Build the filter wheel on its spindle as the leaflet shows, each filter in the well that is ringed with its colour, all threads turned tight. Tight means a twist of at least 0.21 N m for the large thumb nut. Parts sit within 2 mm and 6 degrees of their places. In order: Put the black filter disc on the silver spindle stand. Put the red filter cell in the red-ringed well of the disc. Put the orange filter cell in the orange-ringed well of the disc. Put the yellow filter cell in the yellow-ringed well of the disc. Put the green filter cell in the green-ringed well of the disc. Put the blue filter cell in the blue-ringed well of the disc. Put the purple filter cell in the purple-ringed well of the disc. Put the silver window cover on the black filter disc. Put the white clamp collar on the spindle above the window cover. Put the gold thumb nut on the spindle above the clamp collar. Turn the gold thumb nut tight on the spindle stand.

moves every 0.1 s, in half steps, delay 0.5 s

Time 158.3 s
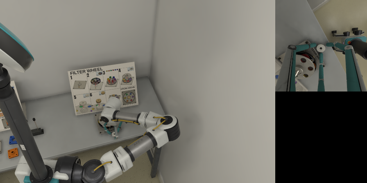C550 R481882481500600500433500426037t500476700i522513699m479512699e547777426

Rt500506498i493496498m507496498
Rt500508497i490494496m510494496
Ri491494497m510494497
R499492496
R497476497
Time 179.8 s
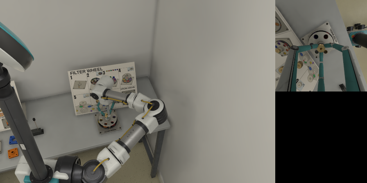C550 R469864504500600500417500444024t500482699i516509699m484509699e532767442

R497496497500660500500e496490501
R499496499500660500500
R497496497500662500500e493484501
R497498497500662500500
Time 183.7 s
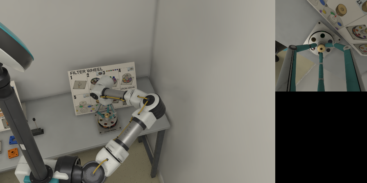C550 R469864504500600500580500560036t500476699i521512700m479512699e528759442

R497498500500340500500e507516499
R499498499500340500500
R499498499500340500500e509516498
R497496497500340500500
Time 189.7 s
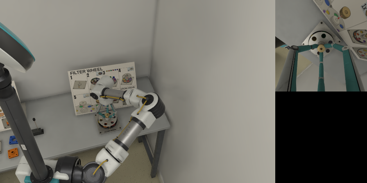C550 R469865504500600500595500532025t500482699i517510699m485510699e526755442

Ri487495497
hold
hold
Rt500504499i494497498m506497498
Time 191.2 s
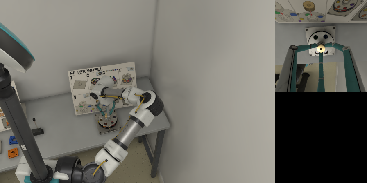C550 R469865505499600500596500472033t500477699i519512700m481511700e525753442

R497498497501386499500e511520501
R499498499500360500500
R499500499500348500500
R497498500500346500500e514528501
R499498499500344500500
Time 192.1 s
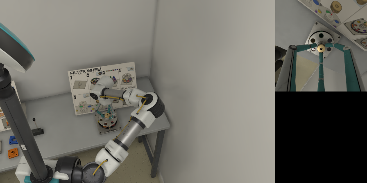C550 R469865504500600500587500549036t500476699i521512700m479512700e527758442

R497496500500342500500
R499498499500342500500e507514499
R497498497500344500500
R499496499501344501500
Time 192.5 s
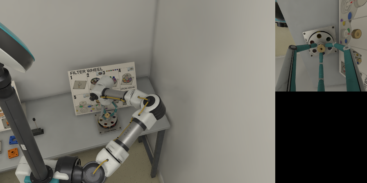C550 R469865504500600500521500598036t500476699i521512700m479512700e529761442

R497498497500344500500e509516498
R499498499501344499500
R497498497501344499500e504510499
R496498498500344500500
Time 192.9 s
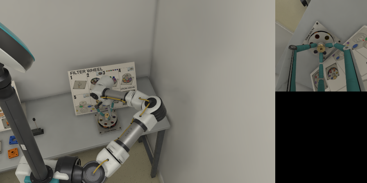C550 R469865504500600499440500580036t500476699i521512700m479512700e530763442

R497496497500342500500
R497496500500342500500e507516499
R499498499500342500500
R499498499501344501500e504508499
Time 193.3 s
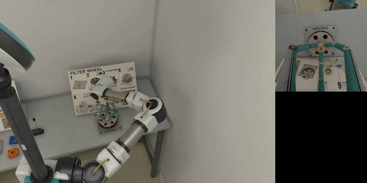C550 R469865504500600500400500508036t500476699i521512700m479512700e531766442

R499498499501344501500
R499498499500344500500
R497498497501344499500e507512496
R497498497501368499500
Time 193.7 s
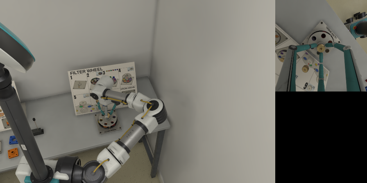C550 R469865504500600499429500430036t500476699i521512700m479512700e531768442

R497496497500414500500
R499496499
hold
hold
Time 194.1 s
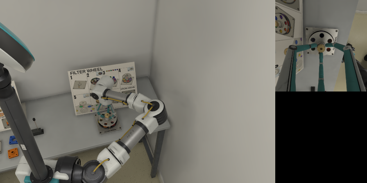C550 R469865504500600499506499400036t500476699i521512700m479512700e532770442

hold
hold
Rt500502500i497498500m503498500
Rt500504500i495497500m505497500
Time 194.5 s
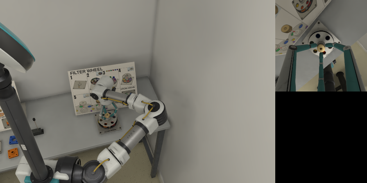C550 R469865504500600500551500414036t500476699i521512700m479512700e532770442

Rt500504500i495497500
Rt500504500i495497500m505497500
Rt500501500i497498499m503498499
Rt500506498i491494496m509495497
Rt500511496i485491494m514491494
Rt500512496i483490494m516490494
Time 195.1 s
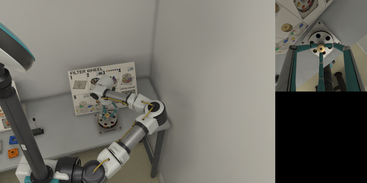C550 R469865504500600499551499414029t500479699i518511700m482510700e532770442

R496498498500508500500i484490494
R496496498501546499500i485490494
R496496498501592499500e500498500
R496496498501630499500m515490494e502490496
R499498499500648500500
R499498499500654500500i483492494e497490500
R499496499500656500500
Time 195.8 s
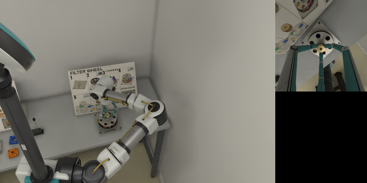C550 R469865504500600499549499413025t500481699i516510699m484510699e532770442

R499496499500656500500e499490499
R499498499500656500500
R499498499500656500500i483493494m514489495e497490500
R499498499500658500500
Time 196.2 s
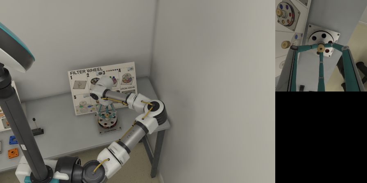C550 R469865504500600500485500401025t500481699i517508700m485510699e532769442

R499496499500658500500e494484500
R499498499500658500500
R497498497499656499500e493484501
R497498497499656499500
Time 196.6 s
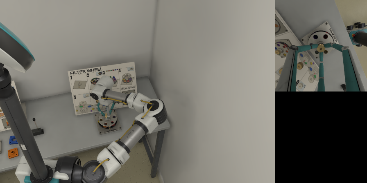C550 R469865504500600500416500446025t500481699i516508700m485510699e531767442

R497496497499656499500e493484501
R497498497500656500500
R497498497500658500500e496486498
R497498497500658500500
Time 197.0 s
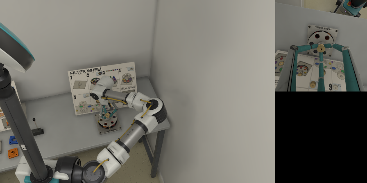C550 R469865505500600500404500528025t500481699i516509700m484510699e531765442

R497496497500658500500e492480500
R497498497500656500500
R497498497500656500500i483493494m514489494
R497498497500656500500e492482500
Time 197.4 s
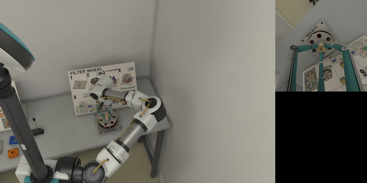C550 R469865505500600500457500590025t500481699i516509699m484510700e529762442

R497498497500656500500
R497496497500658500500e487478501
R497496497500658500500
R497498497500650500500e487478501
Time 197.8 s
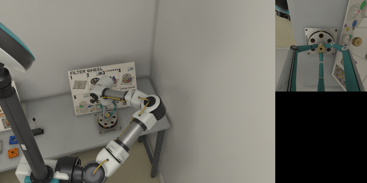C550 R469865505500600500540500592025t500481699i516509699m484510700e528759442

R497498497500610500500
hold
R497498497500526500500
hold
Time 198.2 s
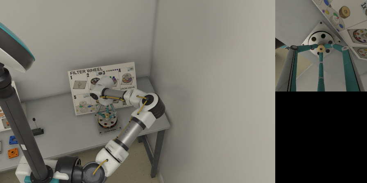C550 R469865505500600500595500530025t500481699i516510699m484509699e526756442

hold
hold
hold
Rt500505498i491496497m508495497
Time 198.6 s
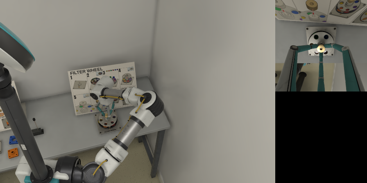C550 R469865504500600500596500474025t500481699i516510699m484509699e525753442

Rt500501500i500500501m500500501
Rt500499500i501500500m499500500
Rt500498500i501501500m498500500
Rt500498500i501501499m498501499
Rt500497500i501501500m498501500
Rt500499500i501501500m498501500
Ri502501500m498501500
R497496500500476500500m498501500
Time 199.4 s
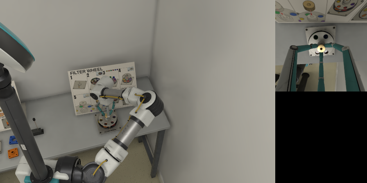C550 R469865504500600500596500472030t500478699i518511700m482510699e525753442

R497496500500430500500t500499501
R499496499500388500500e513522499
R499498499500362500500
R499498499500352500500e514522498
R497498497500348500500
R499498499501346499500e513524499
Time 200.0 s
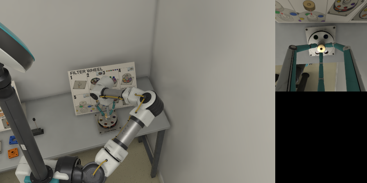C550 R469865504500600500597500477034t500477699i520512700m479512699e525754442

R499498499500346500500
R499498499500346500500e511520498
R499498499500346500500
R497496497501346501500e509514498
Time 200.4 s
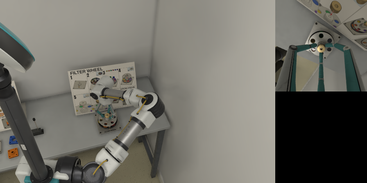C550 R469865504500600499588500547035t500476700i521512700m479512699e527758442

R497496497500346500500
R497498497500346500500
R497498497500346500500e508522500
R497498500500346500500
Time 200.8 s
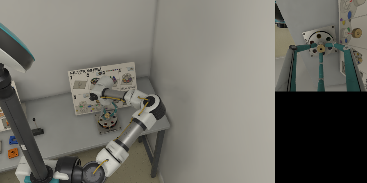C550 R469865504500600500524500597035t500476700i521512700m479512699e529761442

R499498499500346500500e507514499
R499498499500346500500
R499498499500346500500e506510497
R497498497500346500500
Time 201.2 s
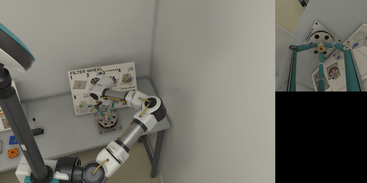C550 R469865504500600500444500583035t500476700i521512700m479512699e530764442

R497498497500346500500
R496496498501346501500e506516500
R497498497501346501500
R499498499503346500500e507510496
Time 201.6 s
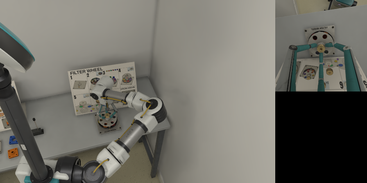C550 R469865504500600499401500513035t500476700i521512700m479512699e531766442

R499498499501346499500
R499498499501346499500e503510500
R499496499500346500500
R499496499500372500500
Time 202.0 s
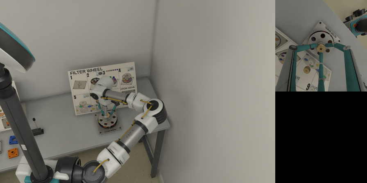C550 R469865504500600499424499435035t500476700i521512700m479512699e532768442

R497498497500416500500
hold
hold
hold
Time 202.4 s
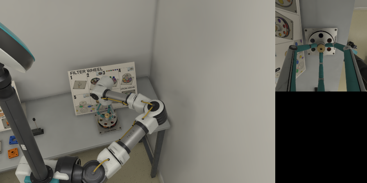C550 R469865504500600500497500400035t500476700i521512700m479512699e532769442

hold
Rt500503500i497498500m502499500
Rt500505500i495497500m504498500
Rt500505500
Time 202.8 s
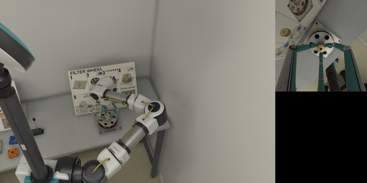C550 R469865504500600500542500409035t500476700i521512700m479512699e532771442

Rt500505500i495497500m504497500
Rt500500499i499499499m504497500
Rt500502499i498499499m501499500
Rt500510497i488493496m510495497
Rt500518495i479488492m518490493
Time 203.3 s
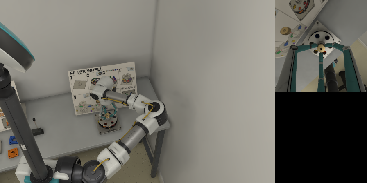C550 R469865504500600500543500410029t500479700i518510700m482511699e532771442

R499496499500508500500m518489492
R499496499500550500500t500515495e499492499
R499496499500598500500m517489493
R499496499500636500500
R499496499500654500500e499490499
R497496497500660500500
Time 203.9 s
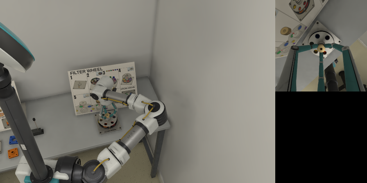C550 R469865504500600500543500409024t500482699i516510700m485510699e532771442

R497496497500662500500e496488501
R497498497500664500500
R497496497500664500500e494484500
R497496497499664499500
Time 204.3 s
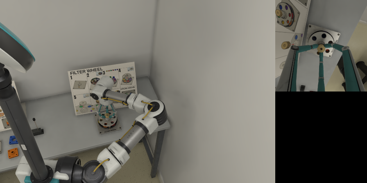C550 R469865505500600500484500401024t500482699i516510700m485510699e532770441

R497496497499664499500
R497496497500664500500e496490501
R497496497500664500500
R497496497500664500500e494482500
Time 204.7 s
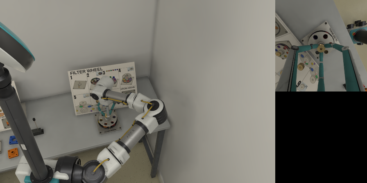C550 R469865505500600500413500450024t500482699i516510700m485509699e532767441

R497498497500660500500
R497496497500640500500t500516495i480488492m519488492
R497496497500618500500t500515496i481488493m517489493e497492500
R497496497500600500500t500516495i479488492m519487492
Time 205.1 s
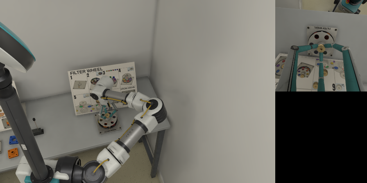C550 R469865505500600500407500536024t500482699i516510699m485509699e531765442

R496496498500590500500t500518494i476487490m521485490
R496496498500586500500t500520493i473486489m523483489e496488498
R496496498500586500500t500521493i472485488m524482489
R496496498500586500500i472486488
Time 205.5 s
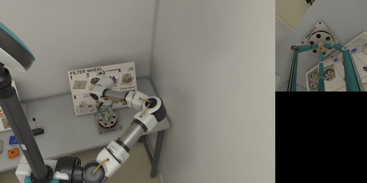C550 R469865504500600500460500592024t500482699i516509700m485510699e530763442

R496496498500582500500i471487488m523482489
R496496498500568500500
R496496498500552500500i470488489m522480489
R499496499500538500500i470490488m521477488
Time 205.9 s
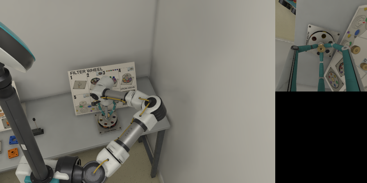C550 R469865504500600500508500600024t500482699i517508700m486510699e529761442

R499496499501532499500i469493488m520475488e499492499
R499496499501530499500
R497496497501530499500i469495489m518473489
R497498497500496500500
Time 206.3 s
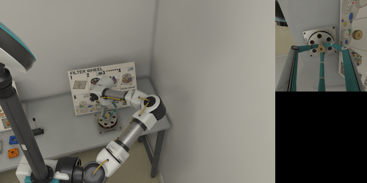C550 R469865504500600500545501589024t500483699i517506699m487513699e528760442

Ri468495488m518471488
hold
hold
Ri469494489m522477488
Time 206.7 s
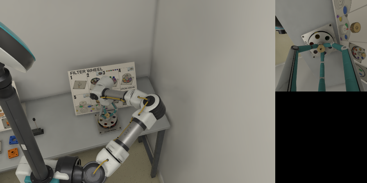C550 R469865505500600500559500580023t500482699i517506699m487513699e528759442

Rt500514496i479494493m516485493
Rt500504499i494498498m505496498
Rt500499500i501500500m499500500
Rt500499500m499500500
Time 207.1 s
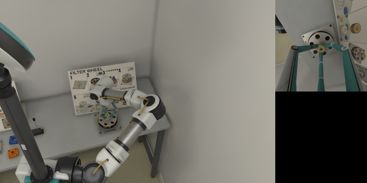C550 R469865505500600500554500584023t500482699i516508699m483509699e528760442

Rt500498500i501501500m498500500
Rt500498500i501501500m498501500
Rt500494500i505504500m495503500
Rt500494500i505505500m495503500
Rt500495500
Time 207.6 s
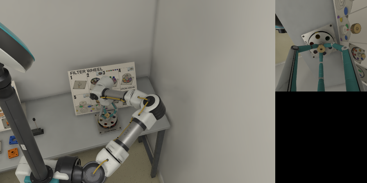C550 R469865504500600500554500584027t500481699i518508700m482510699e528760442

hold
R499492499
R499476499
R499456499
R497426497
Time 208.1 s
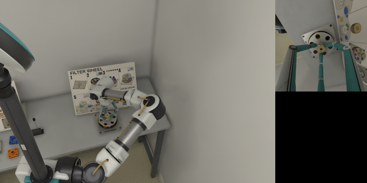C550 R469865504500600500555500584040t500474699i523513700m477513700e528760442

R497404497
R496388498e501458477
R497388497e498456477
R496402498e497462481
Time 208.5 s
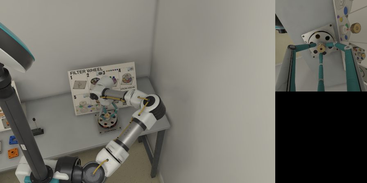C550 R469864505500600500555500584042t500473699i524514700m476513700e528759441

R497424497e496468484
R497452497e498482491
Re500496497
hold
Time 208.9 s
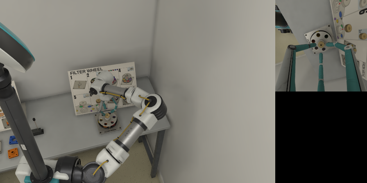C550 R469850505500600500555500584042t500473699i524514700m476513700e529752438

hold
hold
hold
hold
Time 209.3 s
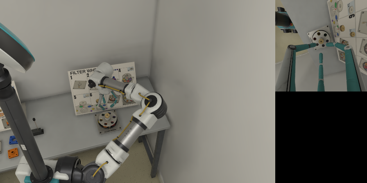C550 R469838504500600500555500584042t500473699i524514700m476513700e528748436

hold
hold
hold
hold
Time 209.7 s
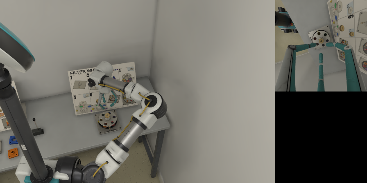C550 R469838504500600500555500584042t500473699i524514700m476513700e528748436

hold
hold
hold
hold
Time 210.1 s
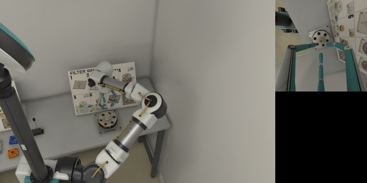C550 R469838504500600500555500584042t500473699i524514700m476513700e528748436

hold
hold
hold
hold
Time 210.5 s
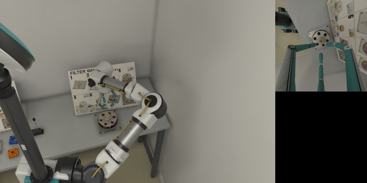C550 R469838504500600500555500584042t500473699i524514700m476513700e528748436

done
